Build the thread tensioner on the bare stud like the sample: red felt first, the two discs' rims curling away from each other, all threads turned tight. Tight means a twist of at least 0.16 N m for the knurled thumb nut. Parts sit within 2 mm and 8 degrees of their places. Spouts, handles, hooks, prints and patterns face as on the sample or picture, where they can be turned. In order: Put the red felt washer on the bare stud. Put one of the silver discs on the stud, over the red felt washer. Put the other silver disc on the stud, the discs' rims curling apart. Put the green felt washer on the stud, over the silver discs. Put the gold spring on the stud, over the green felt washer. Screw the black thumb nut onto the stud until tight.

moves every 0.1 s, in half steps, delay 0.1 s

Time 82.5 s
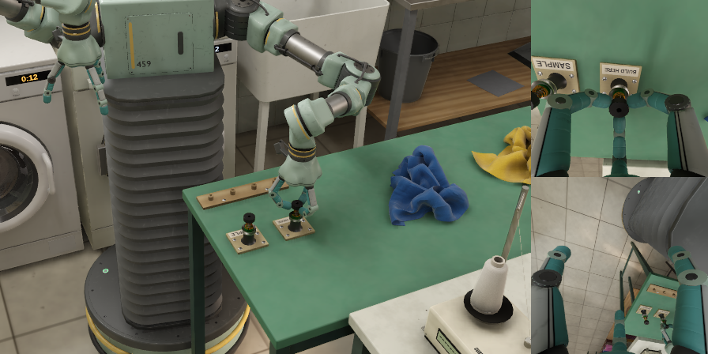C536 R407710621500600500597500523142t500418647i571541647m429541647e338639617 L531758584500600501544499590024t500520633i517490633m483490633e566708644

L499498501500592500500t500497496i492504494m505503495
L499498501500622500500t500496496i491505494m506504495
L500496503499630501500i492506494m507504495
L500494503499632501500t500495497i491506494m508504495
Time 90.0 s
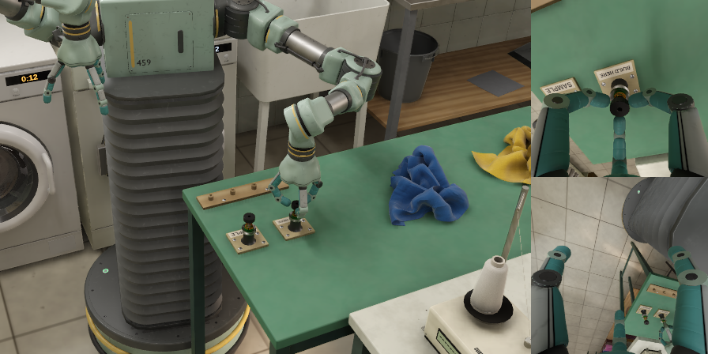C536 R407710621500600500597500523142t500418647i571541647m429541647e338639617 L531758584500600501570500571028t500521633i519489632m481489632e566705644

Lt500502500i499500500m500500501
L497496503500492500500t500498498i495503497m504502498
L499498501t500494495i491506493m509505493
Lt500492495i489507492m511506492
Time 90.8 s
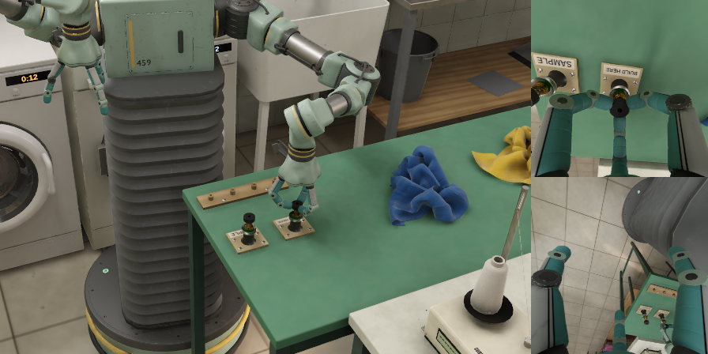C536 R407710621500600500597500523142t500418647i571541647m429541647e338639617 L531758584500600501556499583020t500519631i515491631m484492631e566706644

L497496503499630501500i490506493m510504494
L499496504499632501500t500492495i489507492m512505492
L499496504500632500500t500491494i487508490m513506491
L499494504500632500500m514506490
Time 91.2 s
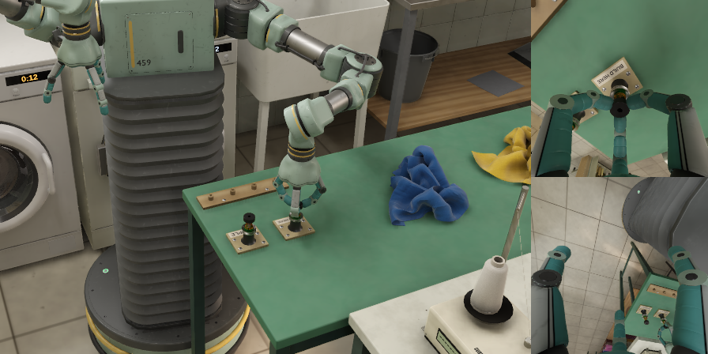C536 R407710620500600500597500523142t500418647i571541647m429541647e338639617 L531758584500600500599500516020t500519631i515491631m484492631e567700644

L499494504500632500500t500491494
L500494503500632500500m514506491
L500494503500632500500
L500494503500632500500
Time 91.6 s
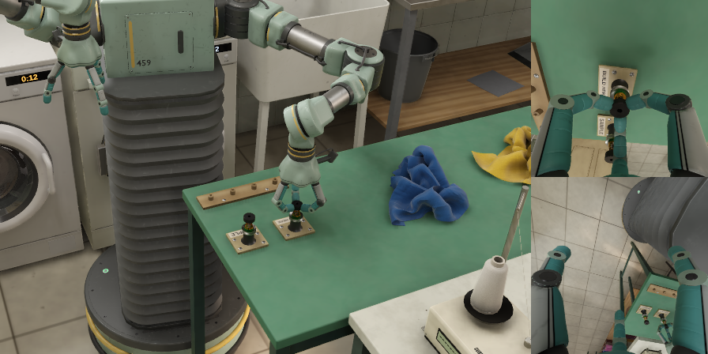C536 R407710620500600500597500523142t500418647i571541647m429541647e338639617 L531758584500600500578500437019t500518631i515491631m485492631e567695644

L500494503500630500500
L502494504500630500500
L502494504500632500500
L502494504501632501500
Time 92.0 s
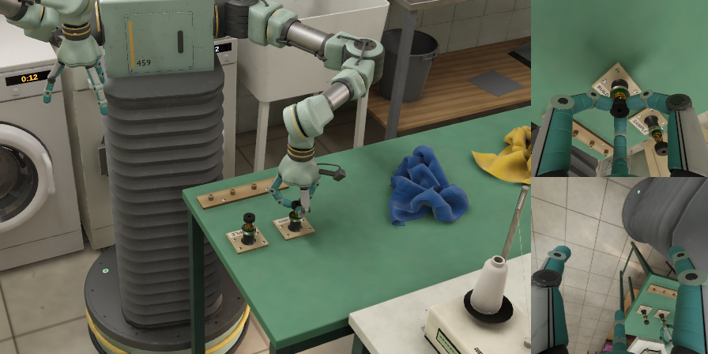C536 R407710620500600500597500523142t500418647i571541647m429541647e338639617 L531758584501600500506500400019t500518631i514491631m485493631e567691644

L501494501500632503500
L501494501500632503500i488509491m514504491
L501494501499632501500
L501494501500632500500
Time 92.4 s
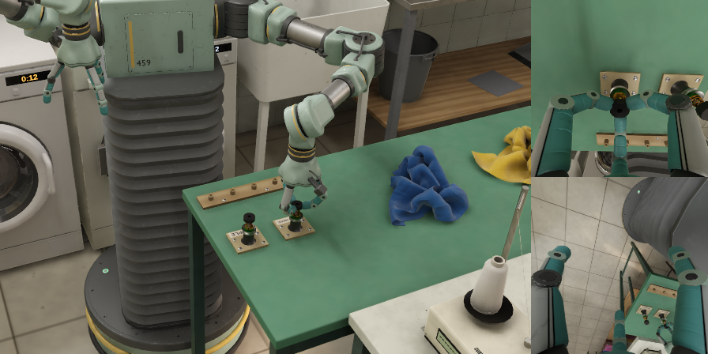C536 R407710621500600500597500523142t500418647i571541647m429541647e338639617 L531758584500600501430500429019t500518631i515491631m485493631e567687644

L501494501500632500500
L501494501500632500500
L501494501499632501500
L500492500499632501500
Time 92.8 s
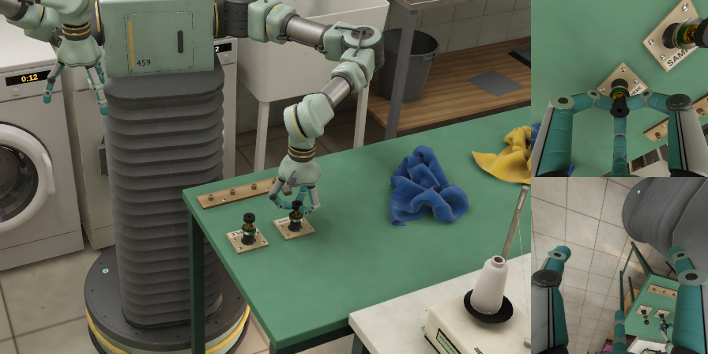C536 R407710620500600500597500523142t500418647i571541647m429541647e338639617 L531758584500600501400500504019t500518631i515491631m485492631e566683643

L500492500499632501500
L500492500500632500500
L500492500500632500500
L499492501500632500500
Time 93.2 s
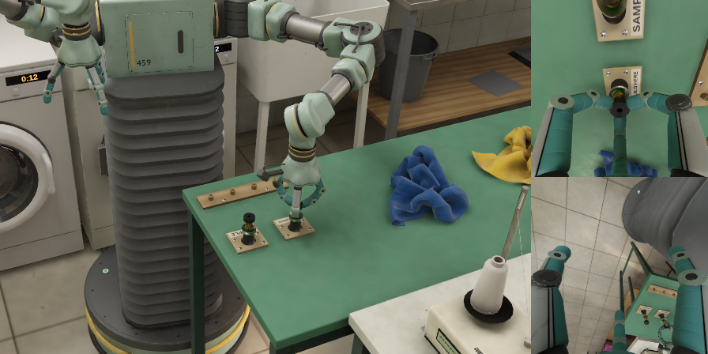C536 R407710621500600500597500523142t500418647i571541647m429541647e338639617 L531758584500600500428500570019t500518631i515491631m485492631e566681643

L499492501500620500500
L499492501500580500500
L499492501500538500500
Lt500495497i491506494m509501495
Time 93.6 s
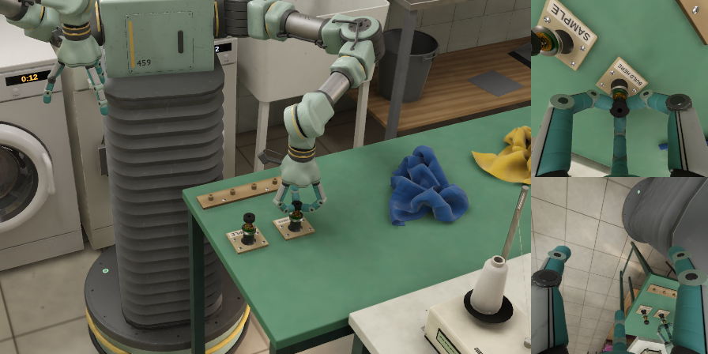C536 R407710620500600500597500523142t500418647i571541647m429541647e338639617 L531758584500600500496500600019t500518631i515491631m485492631e565678642

hold
hold
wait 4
L499494501500498500500t500496498i494504496m507501496
L499496501500490500500t500499499i498501499m502500499
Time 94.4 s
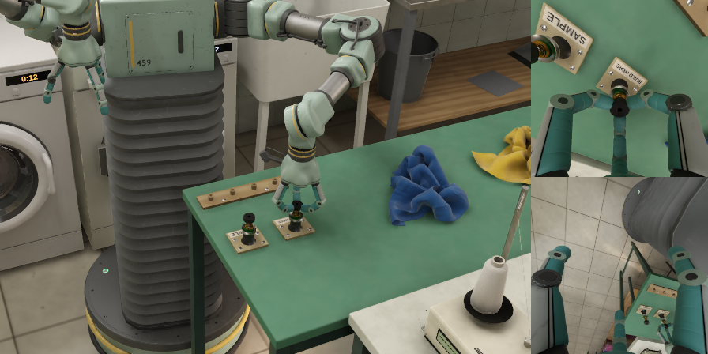C536 R407710621500600500597500523142t500418647i571541647m429541647e338639617 L531758584500600500497500600020t500519631i515491631m485492631e565678642

L499496501500452500500t500501500i501500500m499500500
L499496501500408500500t500502500i502499500m498499500
L500498503500378500500t500503500i502498500m497498500
L500498503500370500500t500504500i503497500m496497500
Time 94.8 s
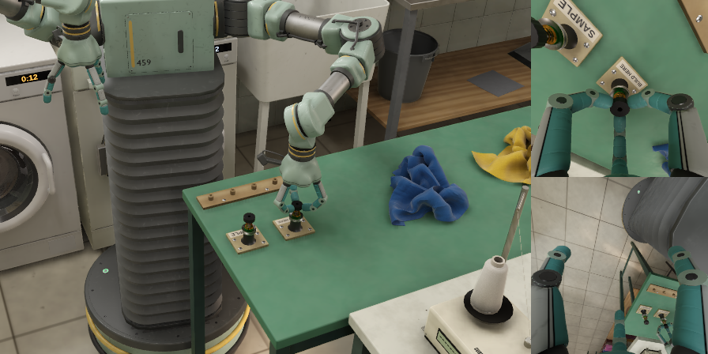C536 R407710621500600500597500523142t500418647i571541647m429541647e338639617 L531758584500600500471500596024t500521632i517491632m484491632e565679642

L500498503501370499500t500504500i504497500m495497500
L499498504501370499500t500502500
L499498504499368499500
L499498504499368499500m499499501
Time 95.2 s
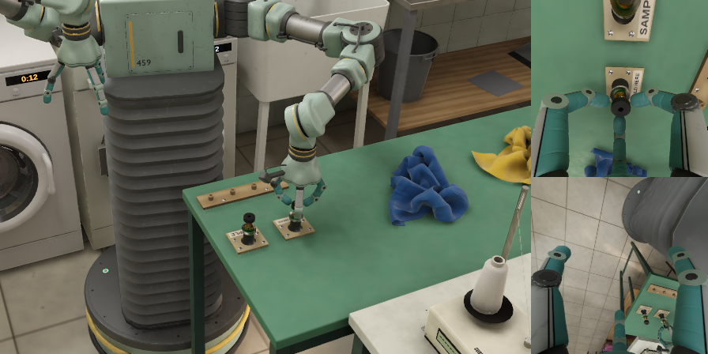C536 R407710621500600500597500523142t500418647i571541647m429541647e338639617 L531758584500600501406500535034t500525632i521488632m479488632e566683643

L500498503499368499500t500500501i501500501
L499498504500370500500
L499498504500370500500
L497496503500370500500
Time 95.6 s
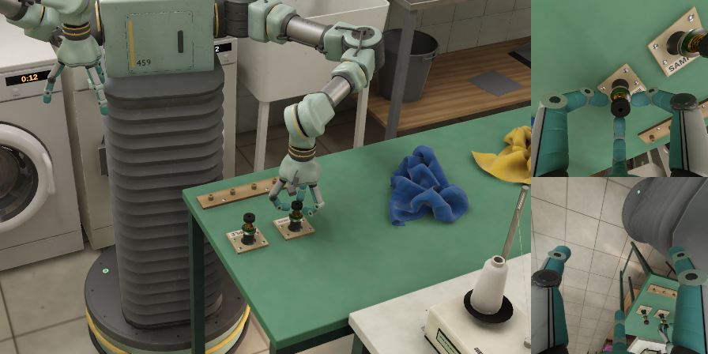C536 R407710621500600500597500523142t500418647i571541647m429541647e338639617 L531758584500600500407500463035t500525633i522488633m478487633e567685643

L499498501500368500500
L499498501500368500500
Re503502497 L500498503500368500500e499530499
L497498503500368497500
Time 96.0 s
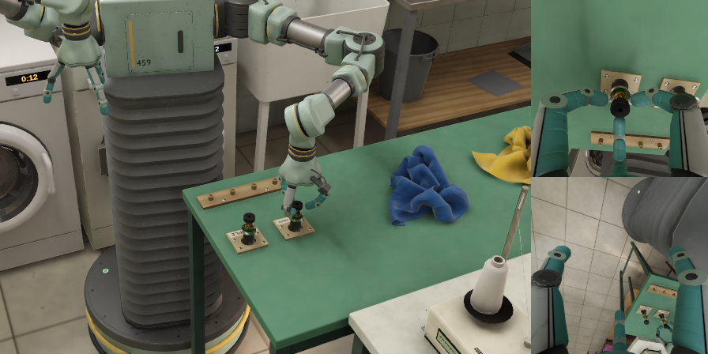C536 R407710621500600500597500523142t500418647i571541647m429541647e338639617 L531758584500600500464500407035t500525633i522488633m478487633e567689644

L497498503500370497500
L496498502500370500500t500496500i496502500m504502500
L499496501500370500500t500495500i495502500m505503500
L499496501500376500500t500495500i495502500
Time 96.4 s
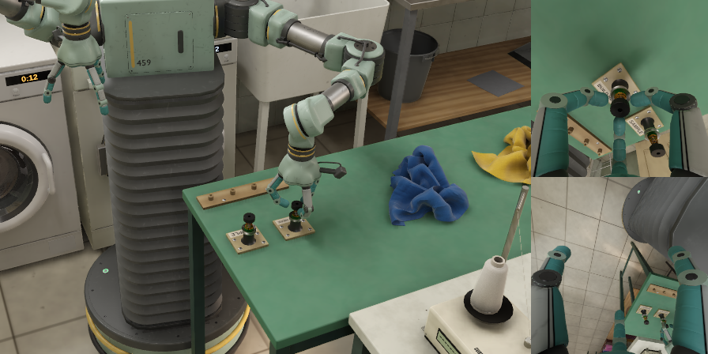C536 R407710621500600500597500523142t500418647i571541647m429541647e338639617 L531758584500600500554500416031t500523633i521488633m480488633e567695644

L499498501500414500500t500496500i495503500m505503500
L499498501500458500500t500497500
Lt500500499i497502498m503502498
Lt500496496i493504494m507505494
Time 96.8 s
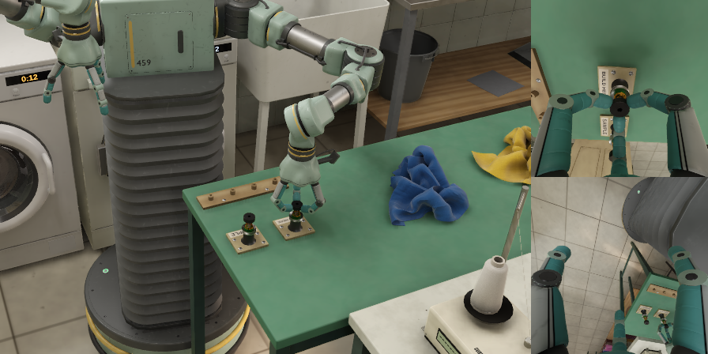C536 R407710621500600500597500523142t500418647i571541647m429541647e338639617 L531758584500600500587501450023t500520633i516491633m484490633e567697644

Lt500493494i489506491m511507491
hold
Li490505494m510506494
L500494503500526500500t500494497m509506494
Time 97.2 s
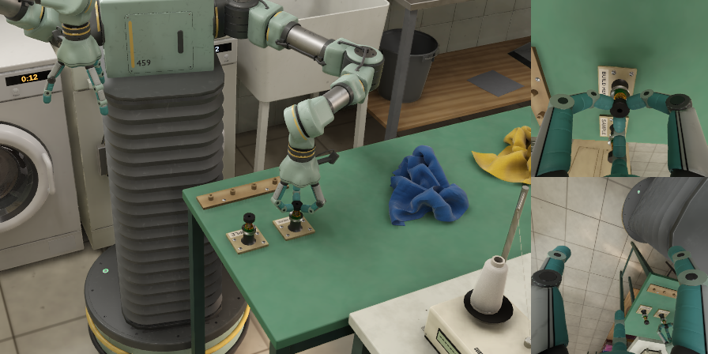C536 R407710620500600500597500523142t500418647i571541647m429541647e338639617 L531758584500600501587501450020t500519631i515491631m485491631e567697644

L500494503500570500500
L500494503500608500500i491506494
L500496503499626501500m510504494
L500496503499630501500t500493496i490508492m512505492
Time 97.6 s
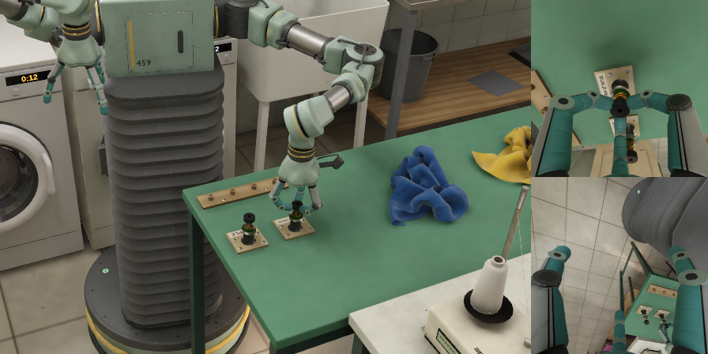C536 R407710621500600500597500523142t500418647i571541647m429541647e338639617 L531758584500600501556501417020t500519631i514491631m484493631e567694644

L500494503499632501500t500494497i492507494m511504494
L500494503500632500500
L501494501500632500500t500494496i491507493m512504493
L501496501500632500500
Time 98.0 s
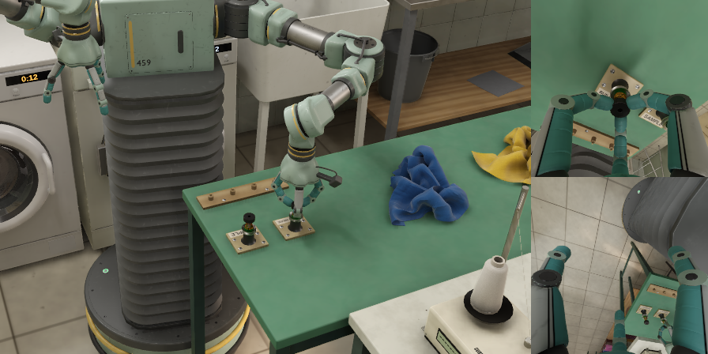C536 R407710620500600500597500523142t500418647i571541647m429541647e338639617 L531758584500600501477501403020t500519631i514491631m484493632e567690644

L501496501499632501500
L500494500499632501500t500492495i491510492m515504491
L499494501500634500500t500491495i490511491m517504489
L499494501500618500500
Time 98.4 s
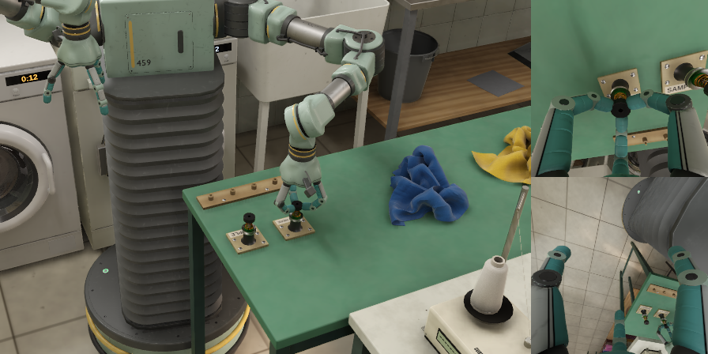C536 R407710621500600500597500523142t500418647i571541647m429541647e338639617 L531758584500600500413500451019t500519631i512490631m483494632e567686644

L497494503500588500500i492512492m517503490
L497496503500500500500i493513492m517502490
hold
hold
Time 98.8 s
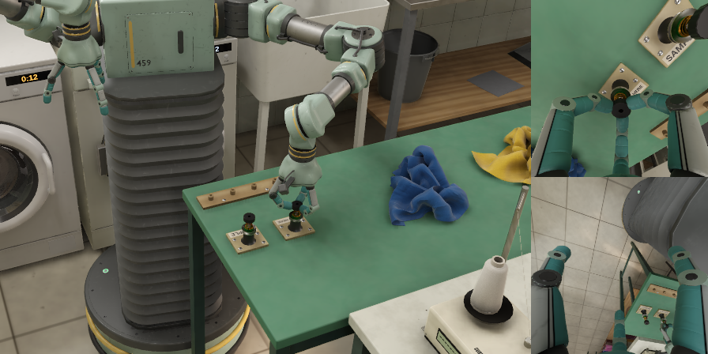C536 R407710620500600500597500523142t500418647i571541647m429541647e338639617 L531758584500600500401500484019t500519631i511490631m483494631e566685643

hold
hold
L499496501500506500500i493513492m516503490
L499496501500534500500
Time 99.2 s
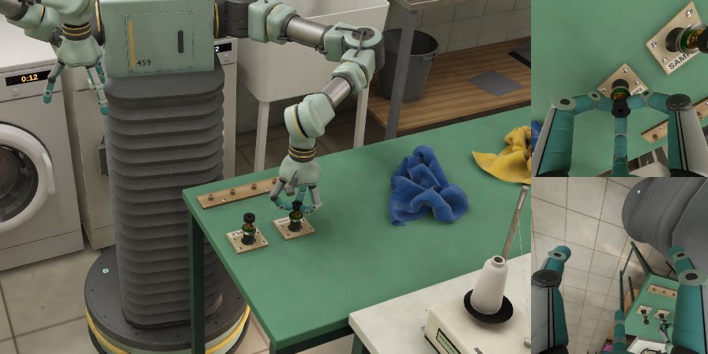C536 R407710621500600500597500523142t500418647i571541647m429541647e338639617 L531758584500600500402500478019t500519631i512490631m484493631e566685643

L499496501500560500500t500492495i494513492m516502491
L499496501500556500500i495513492
Lm516500491
Li496514493
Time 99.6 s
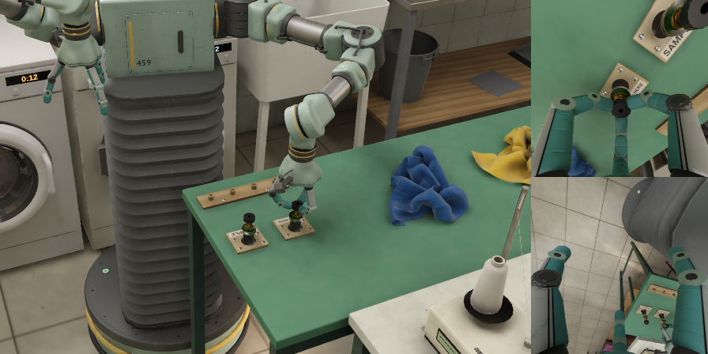C536 R407710620500600500597500523142t500418647i571541647m429541647e338639617 L531758584500600501400500507019t500519631i512490631m483494631e566684643

hold
hold
Li496515492
hold
L499498504
Li496516492m517499490
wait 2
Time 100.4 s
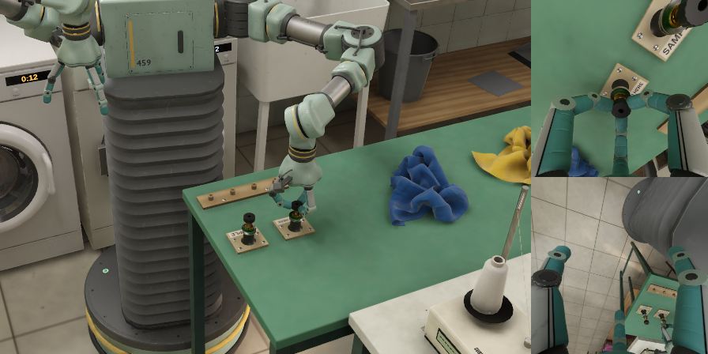C536 R407710620500600500597500523142t500418647i571541647m429541647e338639617 L531758584500600500400500507019t500519631i512490631m484494631e566684643

Lt500496498i496507496m508502496
Lt500499500i499500500m500501500
Lt500501500i501499500m499499500
Lt500503500i503500500m499498500
L499500504t500504500i504500500m499497500
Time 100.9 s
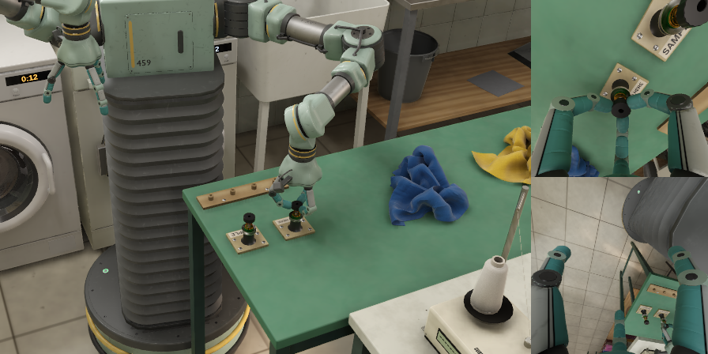C536 R407710620500600500597500523142t500418647i571541647m429541647e338639617 L531758584500600500400500507022t500520632i512488631m481494632e566684643

Lt500504500i504500500m498497500
Lt500502500i504500500
hold
Li503499500m499499500
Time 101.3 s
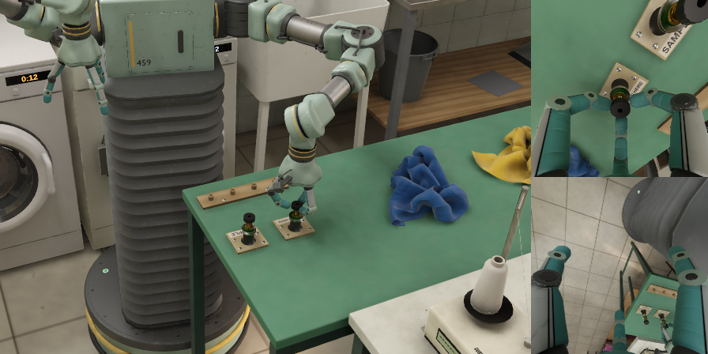C536 R407710621500600500597500523142t500418647i571541647m429541647e338639617 L531759584500600501400500508029t500524632i517488631m479491632e566684643

Li503500501m500498501
L500488503t500500501i503500501m500498501
L500472503m500498501
L502446504m500498500
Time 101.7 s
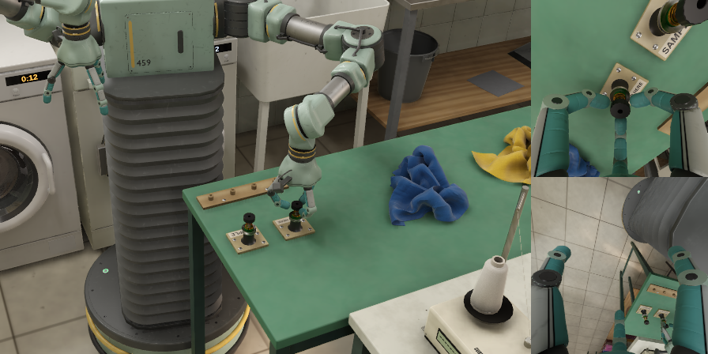C536 R407710621500600500597500523142t500418647i571541647m429541647e338639617 L531758584500600501400500508032t500524632i520488632m479489632e566683643

L505418510
L510398519
L517392532499500499500
L518406534
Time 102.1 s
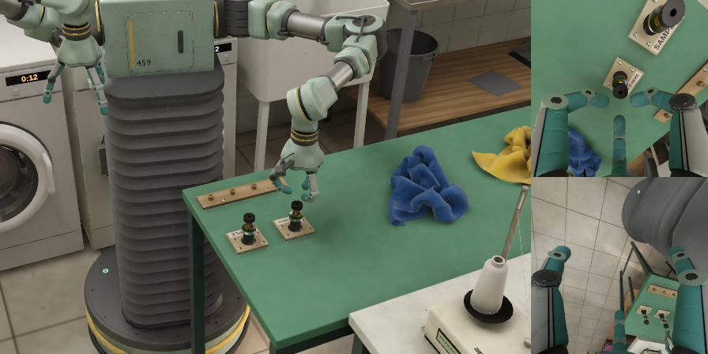C536 R407710620500600500597500523142t500418647i571541647m429541647e338639617 L532746585500600500400500508032t500524633i520488632m479488632e567677646

L516428530
L511454518
hold
L500492503
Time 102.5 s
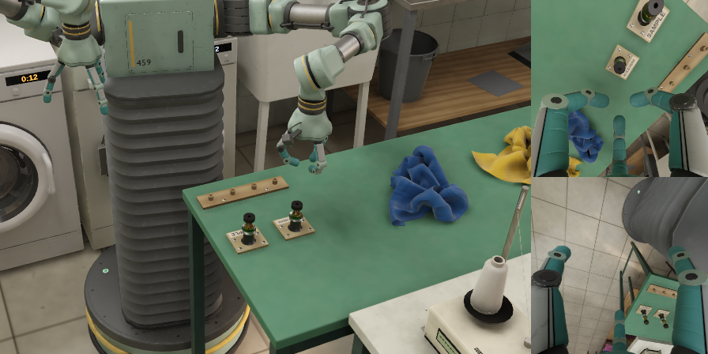C536 R407710621500600500597500523142t500418647i571541647m429541647e338639617 L535731590501600499400501508032t500524633i520488632m479488632e570669652

hold
hold
hold
hold
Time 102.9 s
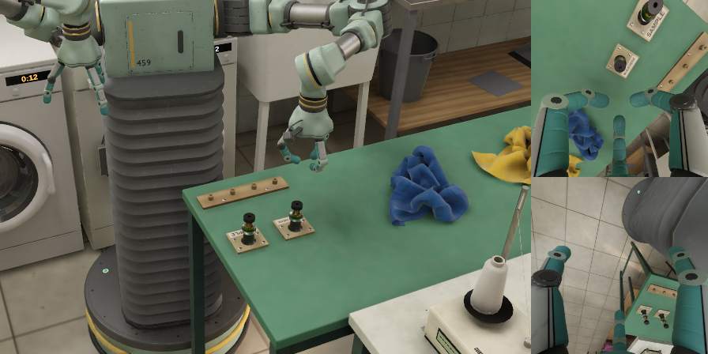C536 R407710621500600500597500523142t500418647i571541647m429541647e338639617 L535731590501600500400501508032t500524633i520488632m479488632e569669652

L500498503
hold
hold
hold
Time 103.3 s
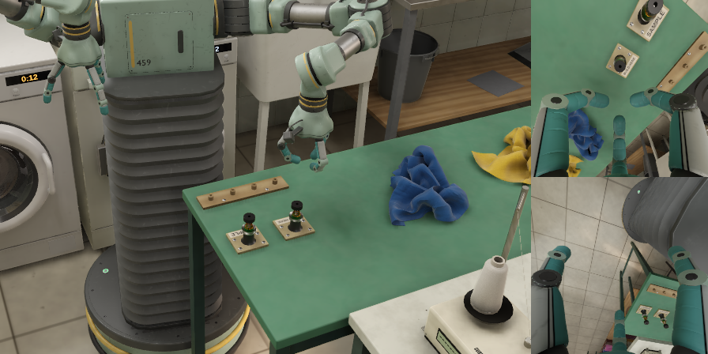C536 R407710621500600500597500523142t500418647i571541647m429541647e338639617 L536731590501600500400501508032t500524633i520488632m479488632e570669652

hold
hold
hold
hold
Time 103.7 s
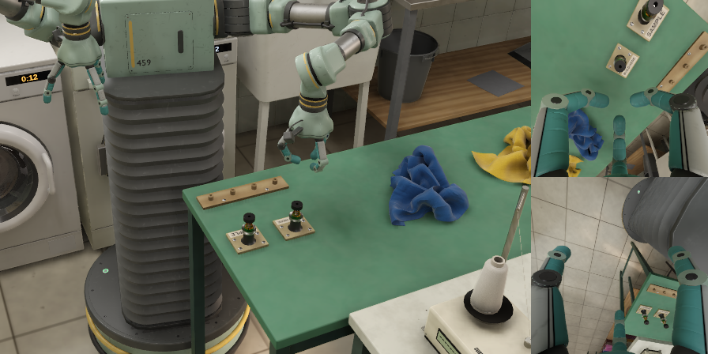C536 R407710621500600500597500523142t500418647i571541647m429541647e338639617 L536731590501600500400501508032t500524633i520488632m479488632e570669652

done
